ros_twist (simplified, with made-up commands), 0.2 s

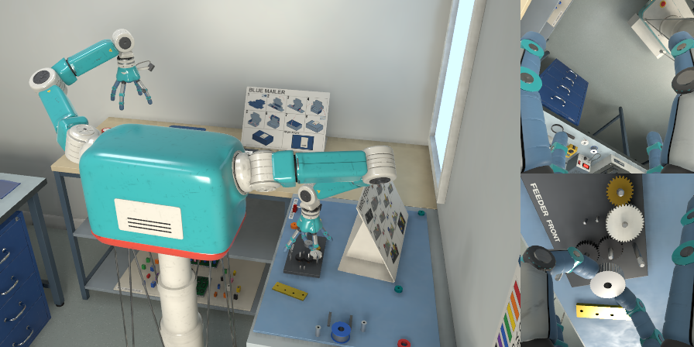R 239 -384 91, -1 1 -100, -82 -58 0, 24, tips 0 -19 111, 85 0 117, 0 18 111, -85 0 117. L 416 308 486, 0 0 -100, 0 -100 0, 126, tips 0 73 123, 73 0 123, 0 -73 123, -73 0 123. Base. Camera -1171 -576 1175, 84 22 -49, 25 -97 0

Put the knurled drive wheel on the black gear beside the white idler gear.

right_twist: {linear: {x: -0.004, y: -0.005, z: -0.034}, angular: {x: 0.00, y: 0.00, z: 0.00}}
right_gripper: {position: 0.009}
right_thumb: {thumb_x: 0.000, thumb_y: 0.000, thumb_z: 0.000}
right_index: {index_x: 0.000, index_y: 0.000, index_z: 0.000}
right_middle: {middle_x: 0.000, middle_y: 0.000, middle_z: 0.000}
right_ring: {ring_x: 0.000, ring_y: 0.000, ring_z: 0.000}
left_twist: {linear: {x: 0.000, y: 0.000, z: 0.000}, angular: {x: 0.00, y: 0.00, z: 0.00}}
left_gripper: {position: 0.126}
left_thumb: {thumb_x: 0.000, thumb_y: 0.000, thumb_z: 0.000}
left_index: {index_x: 0.000, index_y: 0.000, index_z: 0.000}
left_middle: {middle_x: 0.000, middle_y: 0.000, middle_z: 0.000}
left_ring: {ring_x: 0.000, ring_y: 0.000, ring_z: 0.000}
cmd_vel: {linear: {x: 0.000, y: 0.000}, angular: {z: 0.00}}
